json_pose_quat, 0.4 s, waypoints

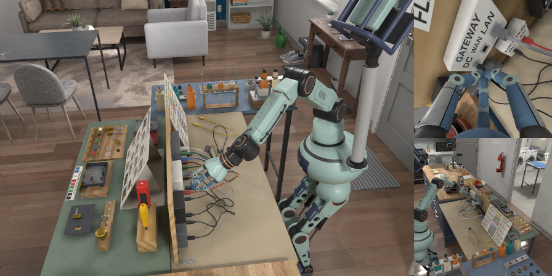R 653 366 1072, 76 -4 -64, -64 1 -77, 1, tips 0 -5 146, 7 7 148, -8 7 148. Base. Camera 702 1351 1965, -8 -82 -57, -99 11 -2
{"arm": {"position": [0.653, 0.366, 1.072], "rotation": [0.286, -0.632, 0.649, -0.311], "gripper": 0.001, "thumb": [0.000, -0.005, 0.146], "index": [0.007, 0.007, 0.148], "middle": [-0.008, 0.007, 0.148]}, "base": [0.000, 0.000, 0.000]}

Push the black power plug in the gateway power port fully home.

{"arm": {"position": [0.668, 0.363, 1.077], "rotation": [0.288, -0.632, 0.649, -0.312], "gripper": 0.017, "thumb": [0.000, 0.014, 0.134], "index": [-0.019, -0.011, 0.126], "middle": [0.018, -0.011, 0.127]}}
